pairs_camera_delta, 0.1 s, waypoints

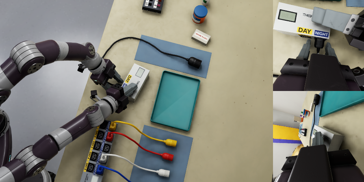R -14 -17 1791, 64 -49 59, 15 83 53, 0. L -83 -19 1832, 49 56 66, -45 82 -36, 50. Camera 1712, 6 -38 -92

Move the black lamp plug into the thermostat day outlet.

R: position x=-3 y=+7 z=+19 rotation rx=-2.1 ry=-1.8 rz=+0.2 | L: position x=+0 y=+0 z=+1 rotation rx=+0.4 ry=-0.6 rz=+0.2 grip=-49
